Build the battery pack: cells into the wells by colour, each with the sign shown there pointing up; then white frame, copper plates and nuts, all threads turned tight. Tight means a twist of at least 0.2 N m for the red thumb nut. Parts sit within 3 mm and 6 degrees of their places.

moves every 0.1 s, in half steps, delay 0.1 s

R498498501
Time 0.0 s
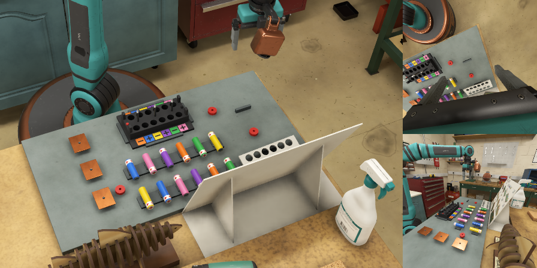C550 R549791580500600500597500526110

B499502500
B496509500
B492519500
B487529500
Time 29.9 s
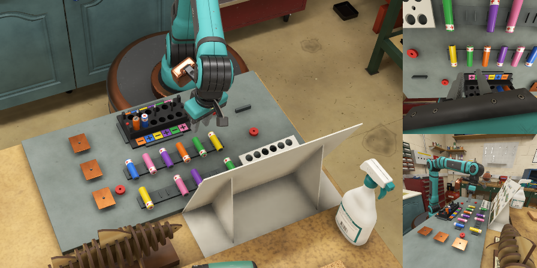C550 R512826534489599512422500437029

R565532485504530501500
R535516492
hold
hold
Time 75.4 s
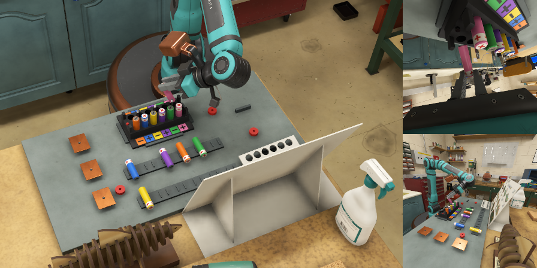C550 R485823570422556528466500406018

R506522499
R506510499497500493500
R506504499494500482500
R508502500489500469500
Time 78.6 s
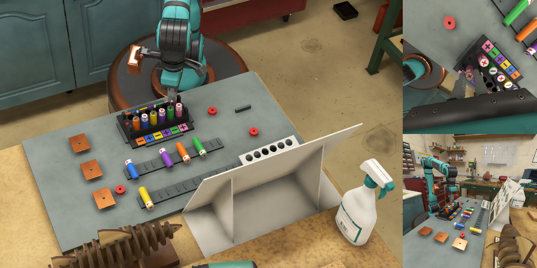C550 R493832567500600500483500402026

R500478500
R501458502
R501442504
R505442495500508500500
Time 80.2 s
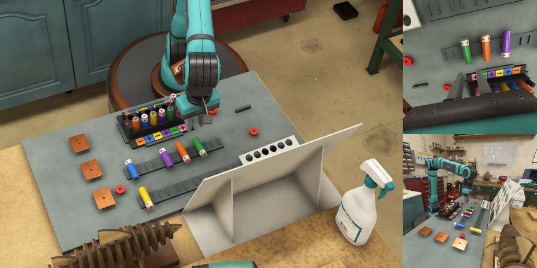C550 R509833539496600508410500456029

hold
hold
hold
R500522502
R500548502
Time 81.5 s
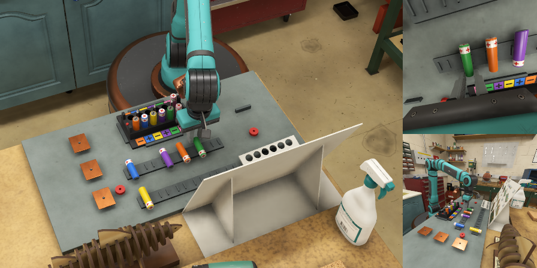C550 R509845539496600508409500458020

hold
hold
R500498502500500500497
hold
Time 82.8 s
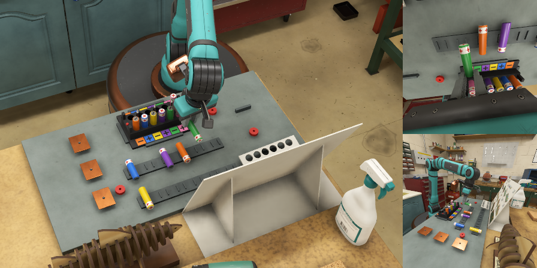C550 R503829543483596522417498444018

R424420570548452550500
R421434580545452554500
R420446584542450555500
R425460583540450557500
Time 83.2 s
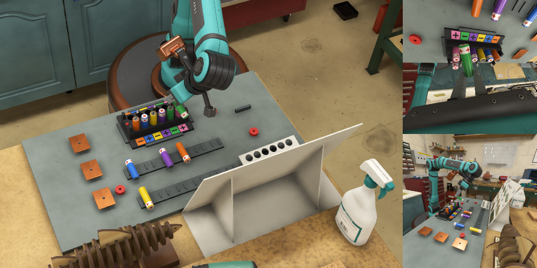C550 R491815554452579537436497423018

R434476577537454554500
R454510557529462544500
R473544535519474531500
R489566514512484519500
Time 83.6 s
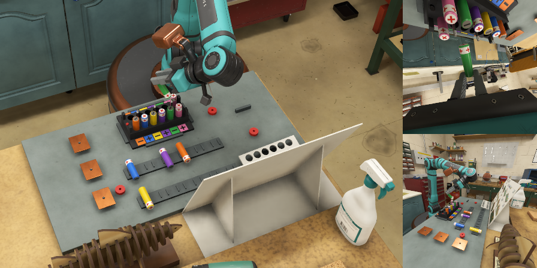C550 R481811565425556535456498410018

R497566505505490512500
R500546502503494507500
hold
hold
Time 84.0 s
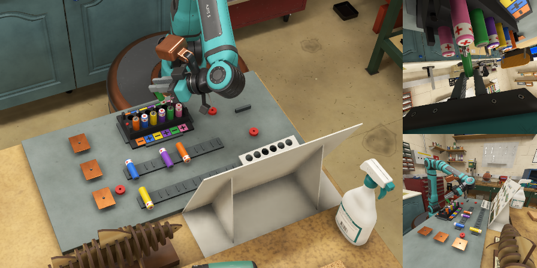C550 R478821567416544531466500406018

R501500502
hold
hold
R501512506
R500524508
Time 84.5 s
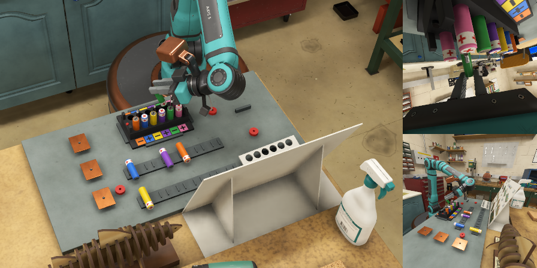C550 R478822567415544531466500406018

R503528507
R505520503
R508510500496500491500
R508502500494500482500
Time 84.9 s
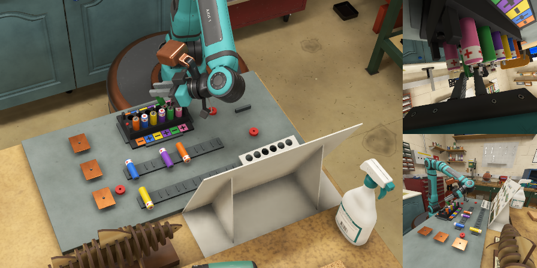C550 R479826568415544530466500406018

R510500500487500466500
R511500498484500453500
R513502497479500442500
R513502497476500435500
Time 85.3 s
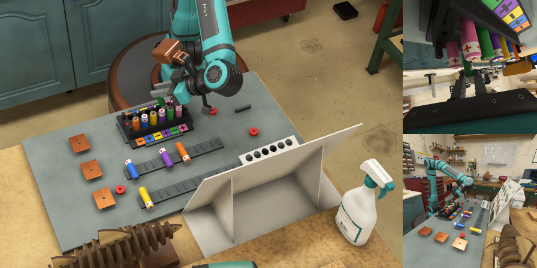C550 R480827568423557528466500406018

R513504497475500432508
R513502499475500430500
R511502498474498428500
R511502498472498426500
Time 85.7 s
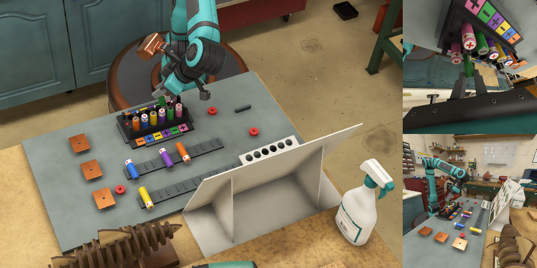C550 R482828567449584519465500406019

R510500500472498426500
R510498500472500428500
R509498496480500446500
R510498494
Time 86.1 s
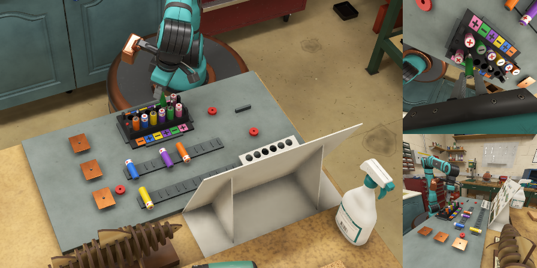C550 R483829566486599505466500406019

R512502493
R514506493
R514508495
R513512497
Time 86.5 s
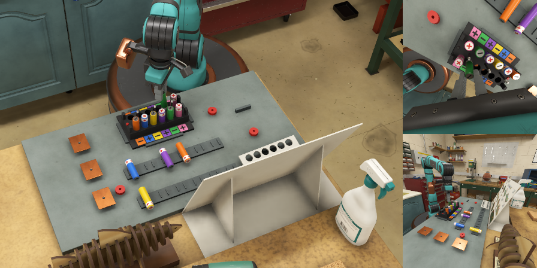C550 R485829565500600500466500406018

R511514498
R508516502
R503514503
R501510502500500500508
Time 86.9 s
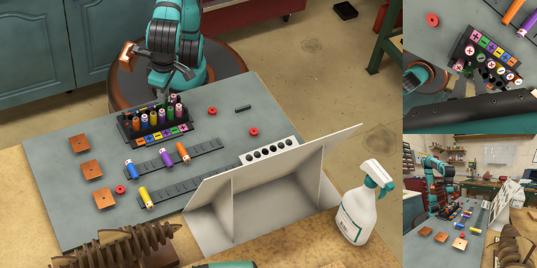C550 R486831564500600500466500406018

hold
hold
hold
hold
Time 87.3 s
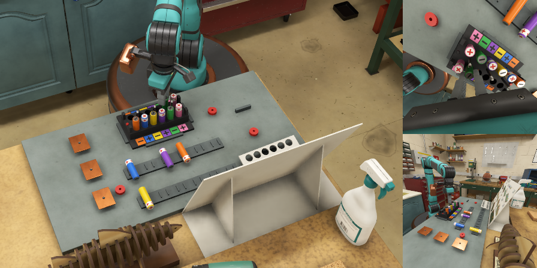C550 R486833564500600500466500406018

hold
R501498502500500500510
R501498502500500500504
R501490502
R500476502
R500456502
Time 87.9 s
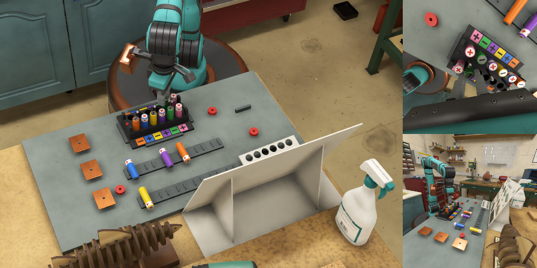C550 R487833564500600500466500406022

R500440502
R502440492500508500500
R502456474500520502500
R501476445501538502507
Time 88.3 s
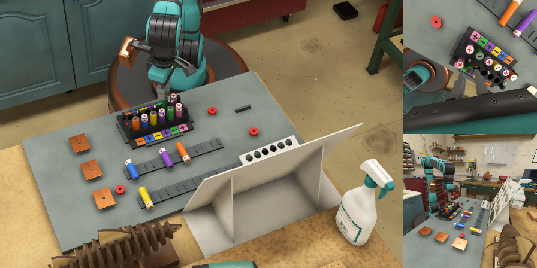C550 R486825564500600500465500406022

R501488420503554505500
R499498399505566505500
R500512389504572507500
R502530387505572505500
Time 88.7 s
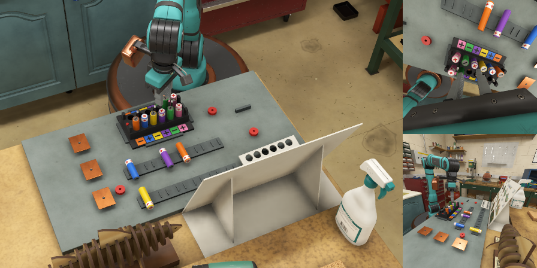C550 R486822553498600502443500418029

R504546390505568505500
R502552404505558503500
R502550424503546503500
R499536451501530502500
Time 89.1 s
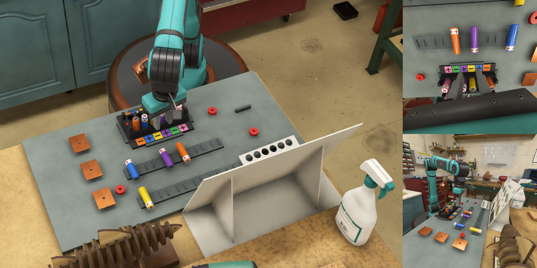C550 R487828535496600507416500446029

R502518476500516502500
hold
R502498499
hold
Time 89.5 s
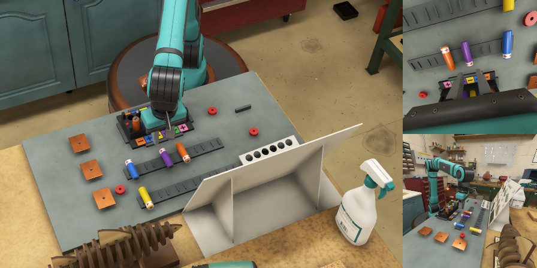C550 R487833528496600508409500458029

hold
hold
R501522502
R500548502
R500564502
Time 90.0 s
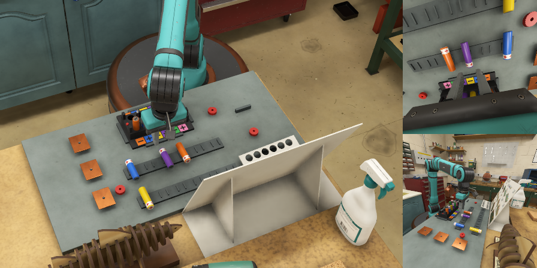C550 R487835528496600508409500458029

R500560502500500500497
R501538502
R501518504500500500497
hold
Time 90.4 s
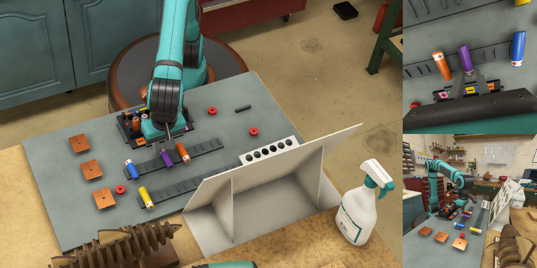C550 R487844528496600508409500458022

R501500502500500500497
R501498502
R501498502500500500497
hold
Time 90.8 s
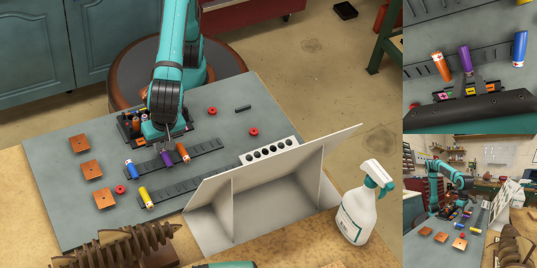C550 R487845528496600508409500458018

hold
hold
R499470506503498503500
R495440513509492506500
R483406529523480516500
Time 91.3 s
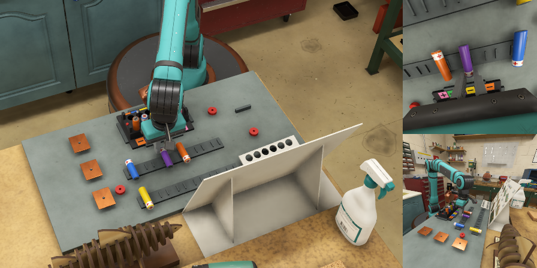C550 R487844528496600508409500457018

R472388547537466525500
R463386561547456534500
R463392569552452541500
R463404579551450545500
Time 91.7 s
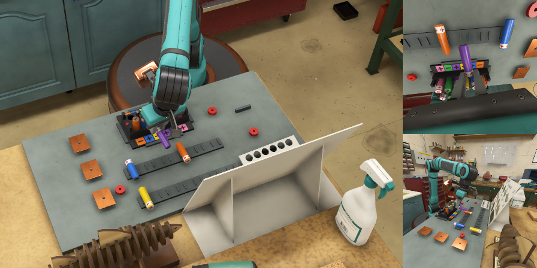C550 R482827535479595525419498441018

R464420590548452550500
R466434599545450554500
R469446604540452555497
R473460605538452554500
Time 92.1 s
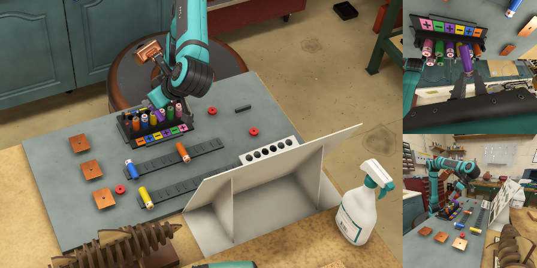C550 R476814549447576538439497421018

R479476596537454552500
R487512573529462544500
R494544544519472531500
R500566518510484519500
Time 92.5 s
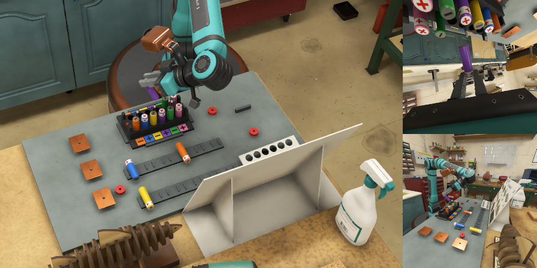C550 R472812563421551534460499408018

R501566506505490512500
R501546502
hold
hold
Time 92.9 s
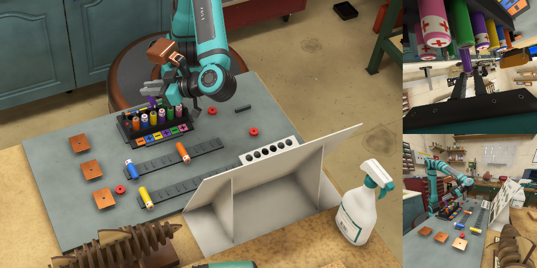C550 R472821564416544531466500406018

hold
hold
R503512503
R505526503
R507530504
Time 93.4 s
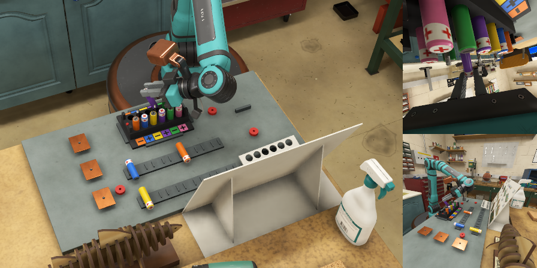C550 R473823564415544530466500406018

R506522501
R508510500497500493500
R508502500494500482500
R511500498487500466500
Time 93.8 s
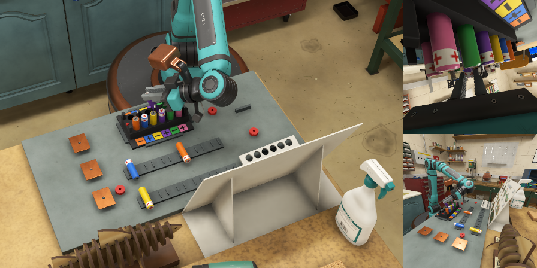C550 R473827564416545530466500406018

R513500499482500453500
R513502497479500442508
R513502499476500435500
R511502498475500430500
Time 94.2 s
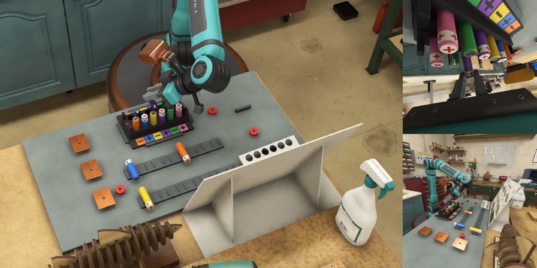C550 R475827564430567525466500406018

R511500498474500428500
R513500499474500428500
R513498499472500426500
R512498501472498426500
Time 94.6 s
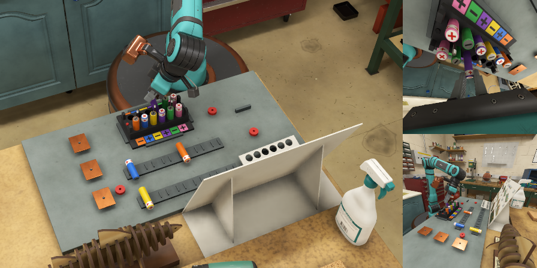C550 R477828563462591514465500406018

R510496500472498428500
R509496498480494446500
R510496494489490469500
R512500493497484487500
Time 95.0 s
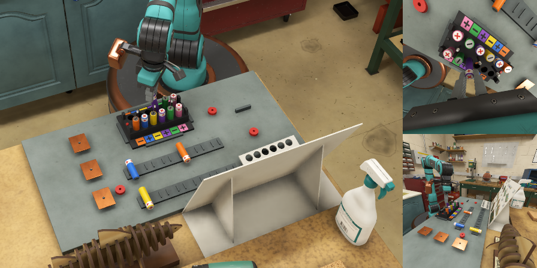C550 R478828563497600501467500406018

R514504493499480496500
R515510495498480500500
R515512497498480500500
R513516499500484500500
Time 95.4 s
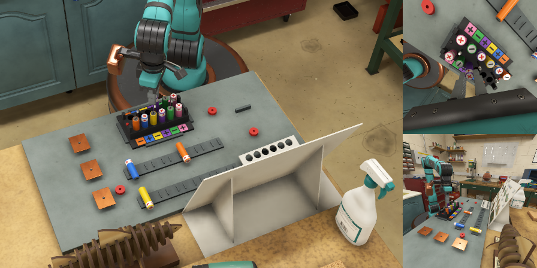C550 R480829561500600500477500403018

R508516502
R503514503
R501508502
hold
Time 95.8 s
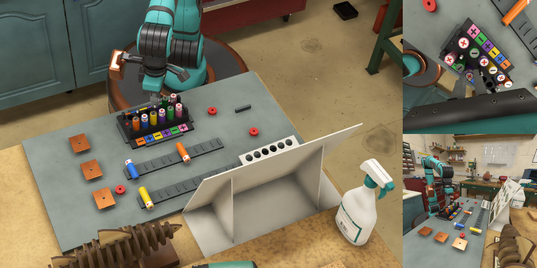C550 R481832561500600500483500402018

hold
hold
R501498502500500500510
R501498502500500500504
R501496502
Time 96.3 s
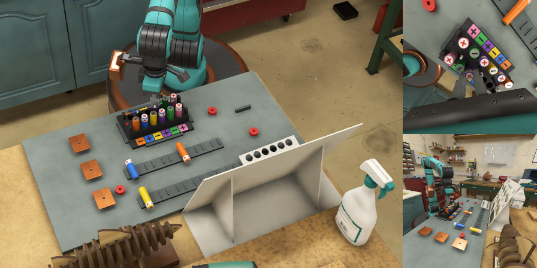C550 R481833561500600500483500402025

R500484500
R500468502
R501448502
R500440498498502500500
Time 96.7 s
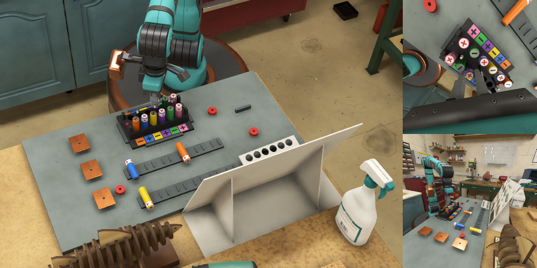C550 R481831561500600500483500402022

R499450477498512500500
R496466448499524498507
R492484412499540496500
R490490385497552493500
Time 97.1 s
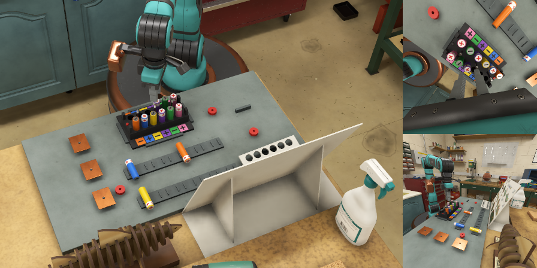C550 R481823558500600499478499403029

R488492370497560493500
R487492363495562495500
R487500363495562495500
R487508363495560495500
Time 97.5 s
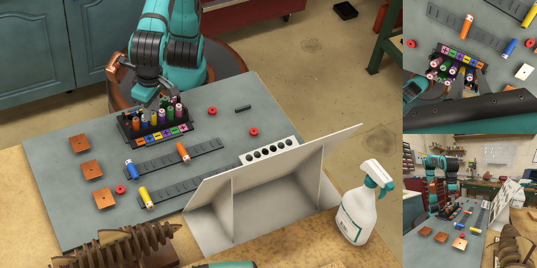C550 R479822538503600498449500414029

R489522366495556495500
R488534368495552497500
R490544370495550497500
R488546376495546497500
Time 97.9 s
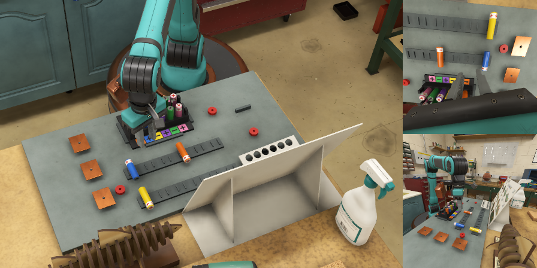C550 R477825516505600495424500435029

R490542395495540497500
R492532420496530499500
R497518454496518499500
R499506479498510500500
